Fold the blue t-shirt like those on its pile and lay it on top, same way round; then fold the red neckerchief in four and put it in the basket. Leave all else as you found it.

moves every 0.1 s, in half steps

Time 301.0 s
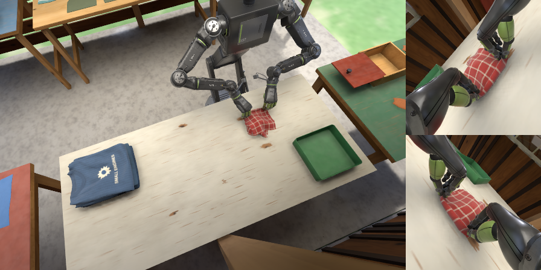C564 R557775419513598488572482433000t515538625i521550626m504550625r487547621l472549610e459713438 L587775430498598482512518598000t515460625i522449626m504451625r488453622l472451609e658733502

R494514515 L494514515
R496508508 L498508510
R498504504
hold
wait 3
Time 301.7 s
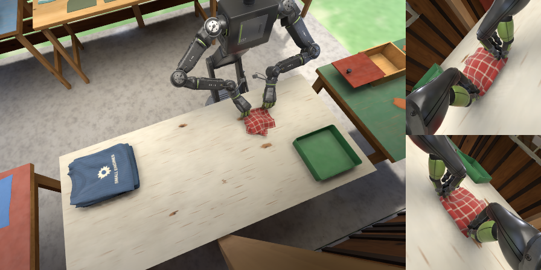C564 R557777421513598488572482433000t515538625i521550626m504550625r487547621l472549610e458714439 L587777432498599483512517598000t515460625i522449626m504451625r488453622l472451609e658734503

R501502502 L502502499
R503502500
L503502500
R500502500
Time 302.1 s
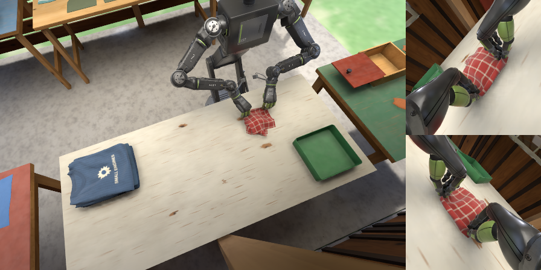C564 R557777421513598488572482433000t515538625i521550626m504550625r487547621l472549610e458714439 L587777432498599483512517598000t515460625i522449626m504451625r488453622l472451609e658734503

hold
hold
Rt502517494i500490496m500497498r500501500l500501500 Lt501484494i498509496m500503498r500499500l500498500
Rt501506497i500502500m500506500r500509501l498509501 Lt501496497i499499499m500494500r499491501l498492501
Rt500490499i500515501m500516501r499517501l499521501 Lt500512499i499486500m500481501r499481501l498482501
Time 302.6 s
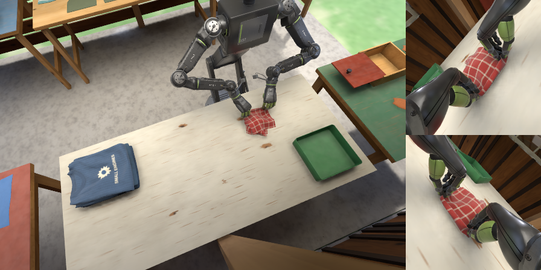C564 R557777421513598488572482433000t515539624i522552626m504553625r487551622l471553610e458714439 L587777432498599483512517598000t515459624i522447626m504448624r487448622l471447610e658734503

Rt500482499i500520500m500519500r500526501l500520500 Lt500520499i499482500m500477501r499478501l500477500
Rt500480500i499520499r501518500l501514499 Lt500521500i499482499r501486499
Rt500489500i500511499m500510500r501511499l501507499 Lt500512501i500488500r501491499
Rl501506499 Li500495500r501495499l501496500
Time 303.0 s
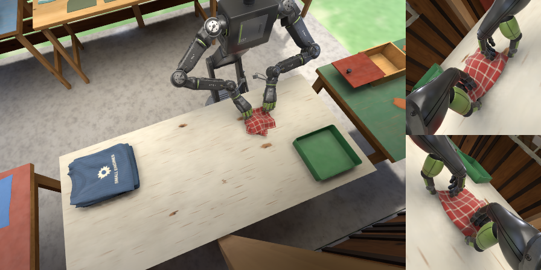C564 R557777421513598488572482433036t515521624i521573625m504571625r488573622l472572610e458714439 L587777432498599483512517598037t515480624i521427625m504427625r488429622l472426609e658734503

hold
Rm500501500 Ll501498500
hold
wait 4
R500498503 L498496501
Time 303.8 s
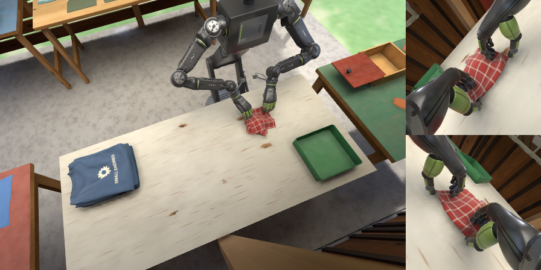C564 R557777421513598488572482433038t515520624i521573625m504573626r488574621l472575609e458714439 L587777432498599483512517598038t515480625i521427626m504427625r488427622l473424609e658734503

R498488504501500502500 L500490503
R498476504503500503500 L500480506503500500500
R498466504504500505500 L500468506504500499500
R497458503505498506500 L501460504506500498500
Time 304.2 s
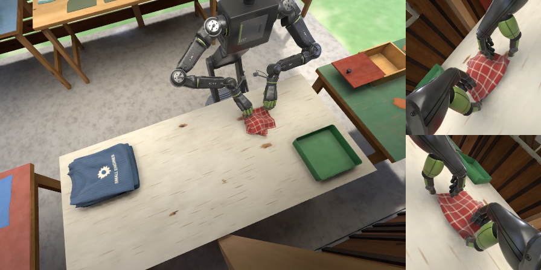C564 R556771421511599490572485433038t515520624i521573625m504573626r488574621l472575609e458711438 L587771433498599485512515598038t515480625i521427626m504427625r488427622l473424609e659732502

R496456501505498506500 L503458503507500499500
R496460498505498506500e500466487 L504460502508498501500e505476478
R498466494504494505500 L506468500506494500500e503480479
R498472488503492503500 L507472496503492500500
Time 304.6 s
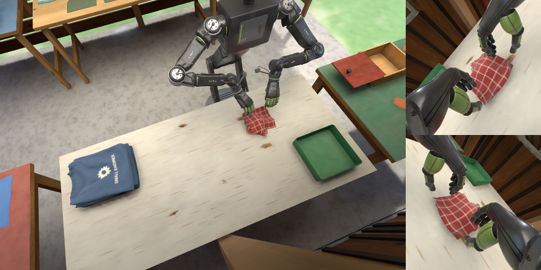C564 R555763420507600494575491435038t515520624i521573625m504573626r488574621l472575609e458704435 L588763433499599490509510599038t515480625i521427626m504427625r488427622l473424609e660728498

R498476486503490503500 L512474492504490499500
R500476479503490503500 L517476489504490499500
R502478472503490503500 L521478485503490500500
R503478466503490503500 L524478479503490500500
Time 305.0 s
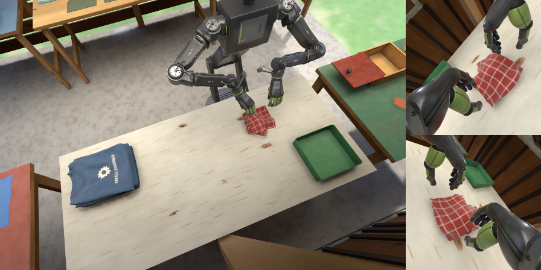C564 R555757415505600496580494440038t515520624i521573625m504573626r488574621l472575609e457700434 L592757430499600492502508600038t515480625i521427626m504427625r488427622l473424609e660725495

R503480461501490502500 L526480475503490500500
R507480455501490502500 L528480471503490500500
R507482450501490502500 L533482467503490500500
R509484445501490502500 L536484465503492500500
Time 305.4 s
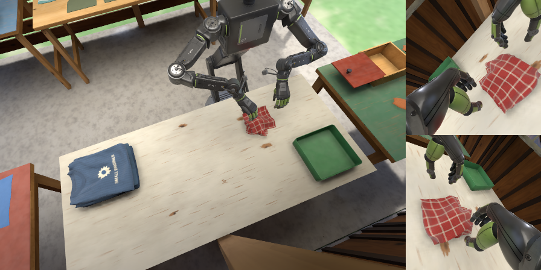C564 R557753404504600498585496447038t515520624i521573625m504573626r488574621l472575609e459695432 L599753423500600495494505600038t515480625i521427626m504427625r488427622l473424609e660722493

R509488440501490502500e526480481 L540486461503490500500
R511488433500490503500 L543488458503490500500
R512490427501490504500 L545490454503490500500
R512494427503490503500 L545492451503492500500
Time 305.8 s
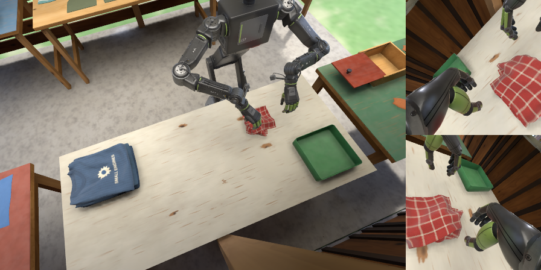C564 R559751389501600500589499454038t515520624i521573625m504573626r488574621l472575609e466692427 L608751413500600498487502599038t515480625i521427626m504427625r488427622l473424609e661719490

R510496431501492502500 L544496453502492499500e500480484
R509496440498494501500 L539496459502492499500
R508498457498494501500 L528498471502494499500
R505500472 L519498482
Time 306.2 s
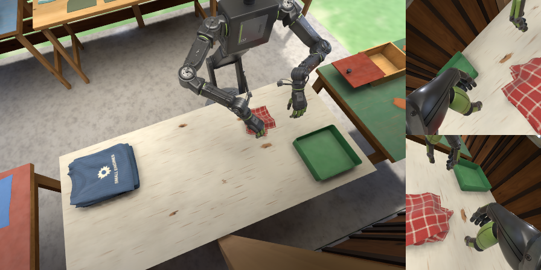C564 R561750377500600500591500458038t515520624i521573625m504573626r488574621l472575609e473693423 L616750405500600500482500598038t515480625i521427626m504427625r488427622l473424609e661715487

R501502489
R500500500500500500500
L500502503
hold
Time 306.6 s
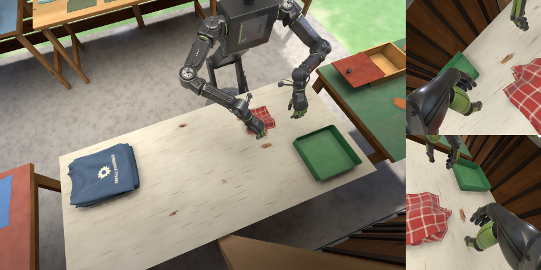C564 R561750376500600500591500458038t515520624i521573625m504573626r488574621l472575609e474693423 L616750404500600500482500598038t515480625i521427626m504427625r488427622l473424609e661715487

hold
hold
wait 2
R508502504500494500500t500505500i500495500m500494500r500495500l500495500
R519502507500486500500 L500500503
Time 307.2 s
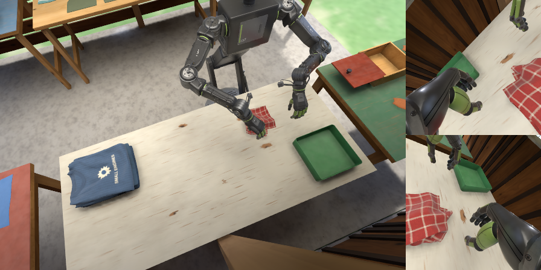C564 R563750376500600500592500461033t515522624i521571625m504570626r488571622l472573609e475693423 L616750404500600500482501598038t515480625i521427626m504427625r488427622l473424609e661715487

R532506513500478500500t500505500i500495500r500495500
R539512515500472500500i500499500m500499500l500498500
R540518516500470500500t500507499i500496499m500498499
R539522515498468501500t500501500i500499500m500499500
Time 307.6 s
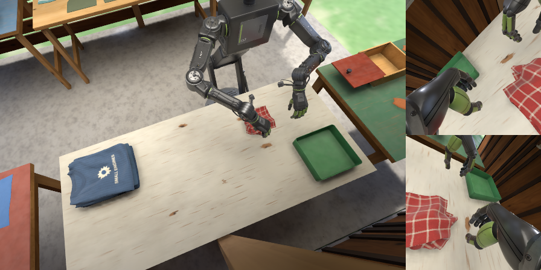C564 R571753379500600501598500481023t515528624i521566625m504567625r488568621l472570609e482696421 L616750404500600500482501598038t515480625i521427626m504427625r488427622l473424609e661715487

R536526514498468501500m500501500
R533530514500470500500i500502500m500501500e543518495
R529532512499470498500i500501500e541518496
R525534511499468498500
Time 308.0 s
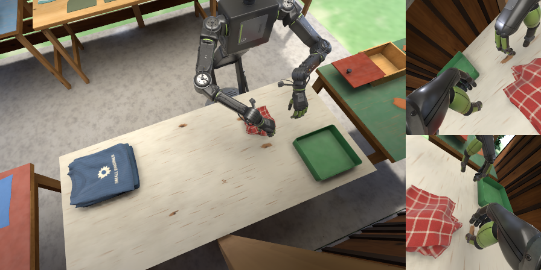C564 R578760381500600500600500505026t515527624i521567625m504567625r488568621l472570609e492700420 L616750404500600499482501598038t515480625i521427626m504427625r488427622l473424609e661715487

R522538510500470500500
R519542510500474500500
R516554510500476500500
R513560510500480500500
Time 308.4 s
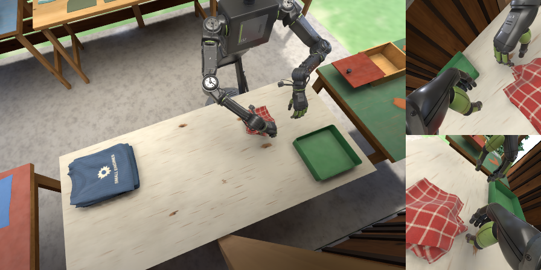C564 R582770383500600501597500525026t515527624i521567625m504567625r488568621l472570609e502706420 L616750404500600500482501598038t515480625i521427626m504427625r488427622l473424609e661715487

R511554509500484500500
R505540506498488501500
R503520503
hold
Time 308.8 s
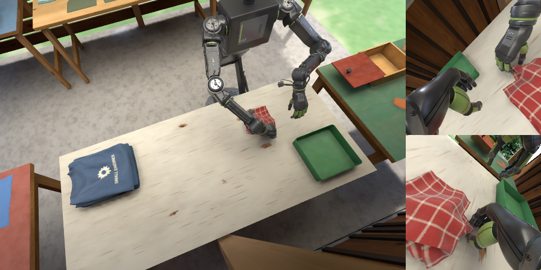C564 R583777384499600500595501532026t515527624i521567625m504567625r488568621l472570609e508711422 L616750404500600500482501598038t515480625i521427626m504427625r488427622l473424609e661715487

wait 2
R498500501
hold
R498500501
R498498501
hold
R498500501
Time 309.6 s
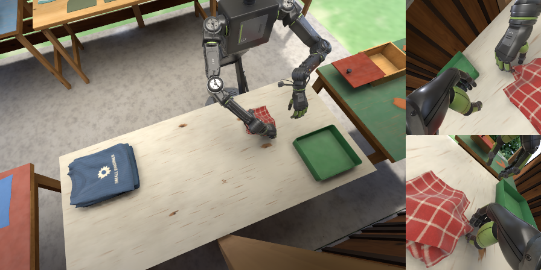C564 R583777384499600500595501531026t515527624i521567625m504567625r488568621l472570609e508711422 L616750404500600500482501598038t515480625i521427626m504427625r488427622l473424609e661715487

hold
hold
R497504503499500498500
R497508503
R498510504
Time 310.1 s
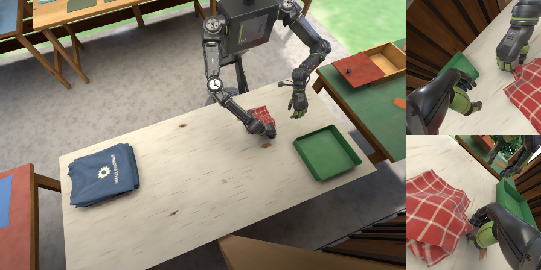C564 R583778384500600500595500531026t515527624i521567625m504567625r488568621l472570609e507711422 L616750404500600500482501598038t515480625i521427626m504427625r488427622l473424609e661715487

R498510504
hold
hold
hold
Rt500504500i500496500m500495500r500495500l500495500
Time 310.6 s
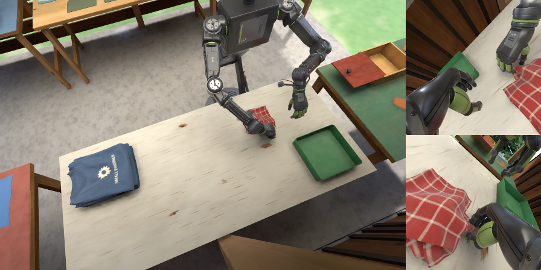C564 R583779384500600500595500531025t515527624i521567625m504567625r488568621l472570609e507712422 L616750404500600500482501598038t515480625i521427626m504427625r488427622l473424609e661715487

hold
Rt500504500i500495500r500495500l500495500
Rt500504500i500495500m500495500r500495500l500495500
Ri500495500m500495500r500495500l500495500
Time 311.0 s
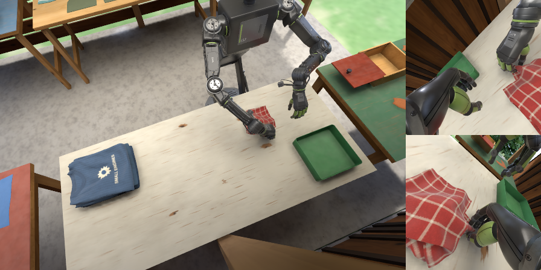C564 R583779384500600500595500531014t515532624i521561625m504561625r488561622l472563609e507712422 L616750404500600500482501598038t515480625i521427626m504427625r488427622l473424609e661715487

Rt500504500i500495500m500495500r500495500l500495500
Rt500504500i500495500m500495500r500495500l501495500
Rt500504500i500495500m500495500r500495500l501495500
Rt500504500i500495500m500495500r500495500l500495500
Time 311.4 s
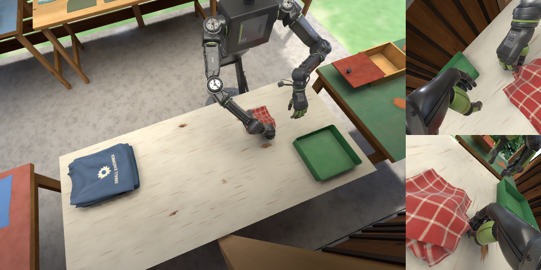C564 R583779384500600500595500531004t515536624i521555626m504554625r488555622l473557609e507712422 L616750404500600500482501598038t515480625i521427626m504427625r488427622l473424609e661715487

Rt500504500i500495500m500495500r500495500l500495500
Rt500504500i500494500m500495500r500495500l500495500
Rt500505500i500494499m500495500r500495500l500495500
Rt500506500i500494499m500495500r500496500l500496500
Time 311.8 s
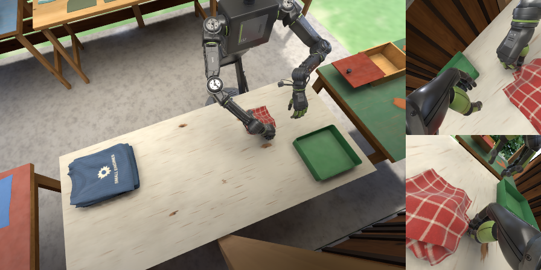C564 R583779384500600500595500531000t515538625i522552626m504550626r487549622l472551609e507712422 L616750404500600500482501598038t515480625i521427626m504427625r488427622l473424609e661715487

Ri499496499m500498500
Rt500510497i499494498m501496498
Rt501516495i498491497m501494497
Rt502520492i498488495m501493496
Rt502520493
hold
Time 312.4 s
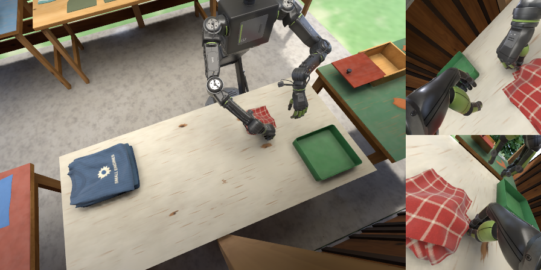C564 R583779384500600500595500531000t514539625i520552626m504549626r487547622l472549609e507712422 L616750404500600500482501598038t515480625i521427626m504427625r488427622l473424609e661715487

hold
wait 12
R493488498502500499500
R489474493502502499500
R483470489500506500500e478480492
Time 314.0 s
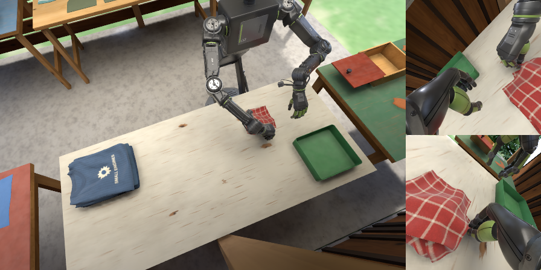C564 R581776383500600500595499531000t514539625i520552626m504549626r487547622l472549609e506711422 L616750404500600500482501598038t515480625i521427626m504427625r488427622l473424609e661715487

R477474488500512500500e468480493
R471478488500520500500
R467482486500524500500
R464488486500522500500
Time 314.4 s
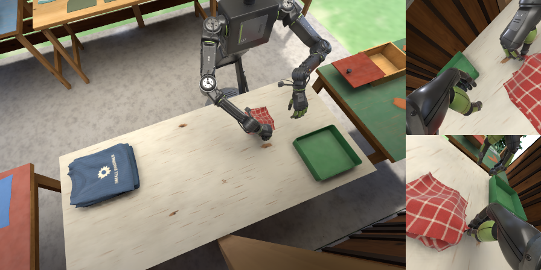C564 R575771380500600500598500518000t514539625i520552626m504549626r487547622l472549609e497707421 L616750404500600500482501598038t515480625i521427626m504427625r488427622l473424609e661715487

R467494489500518500500
R479498494500512500500
hold
hold
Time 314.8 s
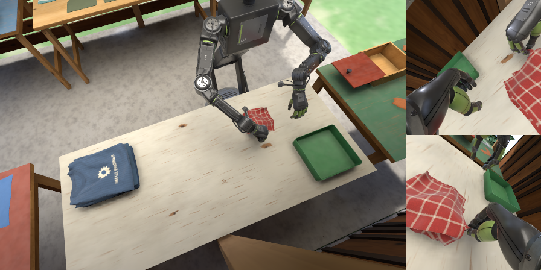C564 R571770378500600500600500509000t514539625i520552626m504549626r487547622l472549609e492707421 L616750404500600500482501598038t515480625i521427626m504427625r488427622l473424609e661715487

hold
hold
L487502498500506500500t500494500i500505500m500505500r500505500l500504500
L474506491500514500500t500493499i500504500m500502500l500505500
L461512485500522500500t500495500i500504500m500504500l500504500
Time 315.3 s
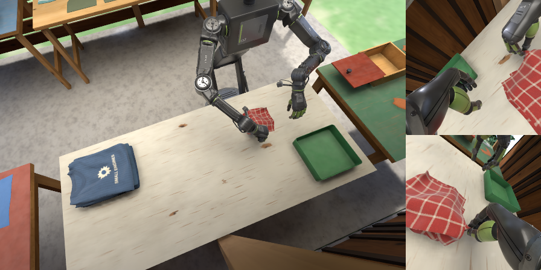C564 R571770378500600500600500509000t514539625i520552626m504549626r487547622l472549609e492707421 L614751403500600500487500599031t515476625i521430626m504430626r488430622l473427609e660715486

L455518483500530500500t500494498i500504499m500502499l500502500
L456524482500532500500t500499500i500501500m500502500l500501500
L457530484498532501500t500501500
L463534487498532501500
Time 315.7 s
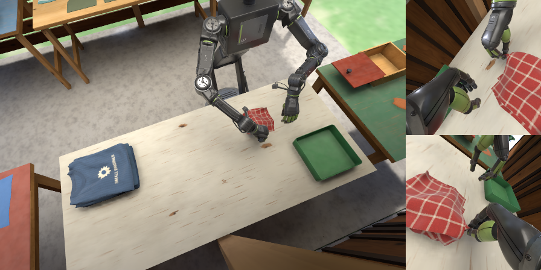C564 R571770378500600500600500509000t514539625i520552626m504549626r487547622l472549609e492707421 L604755399500600500510500599026t515473624i521432626m504432625r488431622l473429609e655717483

L465538490500532500500
L471542490500530500500
L474546494501528502500
L479552494500520500500
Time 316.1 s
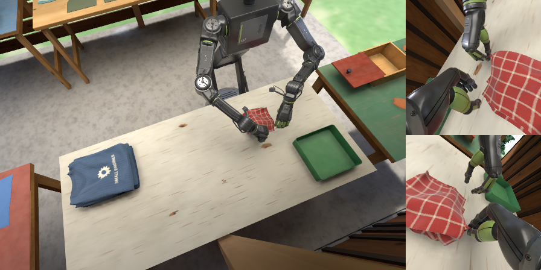C564 R571770378500600500600500509000t514539625i520552626m504549626r487547622l472549609e492707421 L598764396500600501533499594027t515474624i521432626m504432625r488431622l473429609e651719481

L481558496498514501500
L487554498498510501500
L492542499500508500500e487508498
L496522501
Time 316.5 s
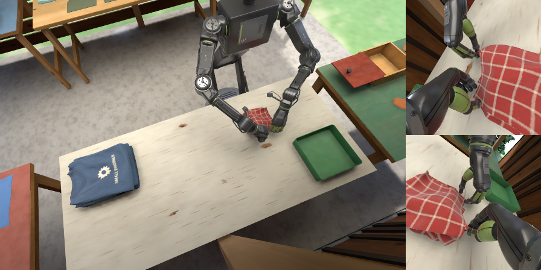C564 R571770378500600500600500509000t514539625i520552626m504549626r487547622l472549609e492707421 L594776395500600501541500591027t515474624i521432626m504432625r488431622l473429609e647723480

hold
hold
L501500502
L501502502
L501506502
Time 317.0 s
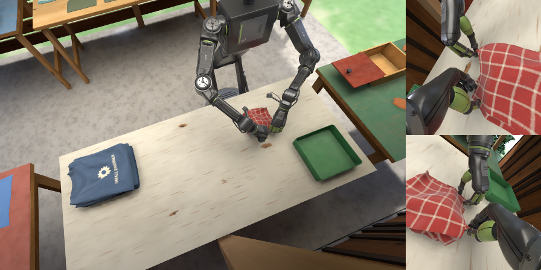C564 R571770378500600500600500509000t514539625i520552626m504549626r487547622l472549609e492707421 L594776395500600501542500591027t515474624i521432626m504432625r488431622l473429609e647723480

L501512502
L501514502497502500500
L502514499
L503510500
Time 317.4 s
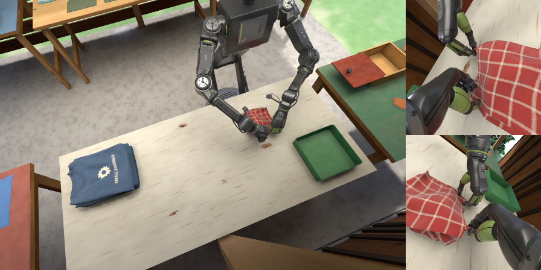C564 R571770378500600500600500509000t514539625i520552626m504549626r487547622l472549609e492707421 L594778395500600499542501591028t515475624i521432626m504432625r488431622l473429609e646724480

L501510502
Lt499499500
L503508503
L503506503t499498500
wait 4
Lt499495500i500506500m500505500r500505500l500505500
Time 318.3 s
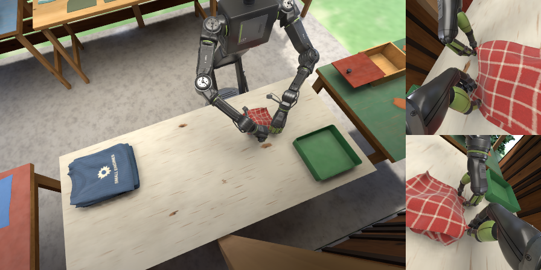C564 R571770378500600500600500509000t514539625i520552626m504549626r487547622l472549609e492707421 L595778395500600500542501591027t515474624i521432626m504432625r488432622l473429609e646724480

L501504502
Lt500495500i500507500m500506500r500505500l500505500
Lt500495500i500507500m500506500r500505500l500505500
L500506503t500495500i500506500m500506500r500505500l500505500
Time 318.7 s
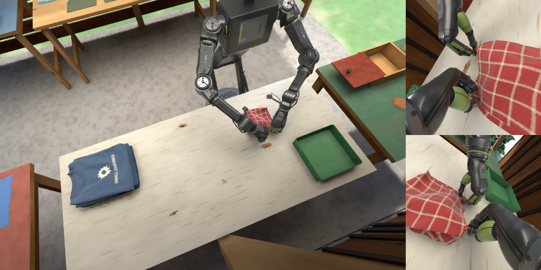C564 R571770378500600500600500509000t514539625i520552626m504549626r487547622l472549609e492707421 L595778395500600500542501591014t515470625i521441626m504440626r488438622l472436609e646724480

Lt500495500i500507500m500506500r500505500l500506500
Lt500494500i500507500m500506500r500505500l500506500
Lt500494499i500507499m500506499r500505500l500506500
Lt500493499i500508498m500506499r500505500l500506500
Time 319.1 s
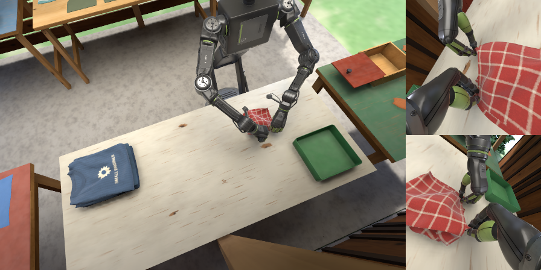C564 R571770378500600500600500509000t514539625i520552626m504549626r487547622l472549609e492707421 L595778395500600499542501591002t515465625i521448626m504447625r488445622l472444609e646724480

L501504504t500493499m500506499r500505500l500506500
Li500504499m500505500r500505500l501506500
L501504502t500495500m500504500r500505500
L501506502t500494500r500505500
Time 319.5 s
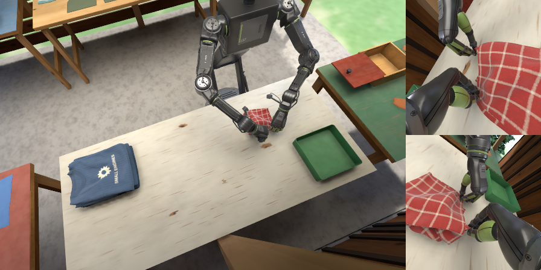C564 R571770378500600500600500509000t514539625i520552626m504549626r487547622l472549609e492707421 L595778395500600499542501591000t515462625i521452625m504451626r488451622l473450610e647724481

L500506503t500493499
Lt500493498i499503499
Lt501488496i499506498m500505498
L500506503t502483493i499509496m501506497
Lt502483493m501506497
hold
